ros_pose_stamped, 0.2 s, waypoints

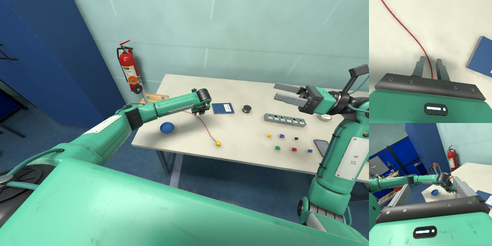R 539 -203 400, 27 96 -7, 92 -28 -26, 110. L 706 74 42, 32 11 -94, 48 -87 6, 30. Camera 129 18 659, 60 16 -79, 25 -97 0
right_pose: {position: {x: 0.5392, y: -0.2031, z: 0.4003}, orientation: {x: -0.637, y: -0.360, z: -0.486, w: 0.478}}
right_gripper: {position: 0.1100}
left_pose: {position: {x: 0.7063, y: 0.0740, z: 0.0420}, orientation: {x: -0.952, y: -0.252, z: -0.173, w: 0.012}}
left_gripper: {position: 0.0296}

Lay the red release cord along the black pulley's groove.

right_pose: {position: {x: 0.5396, y: -0.2032, z: 0.4000}, orientation: {x: -0.637, y: -0.360, z: -0.486, w: 0.478}}
left_pose: {position: {x: 0.7058, y: 0.0728, z: 0.0409}, orientation: {x: -0.952, y: -0.252, z: -0.173, w: 0.011}}
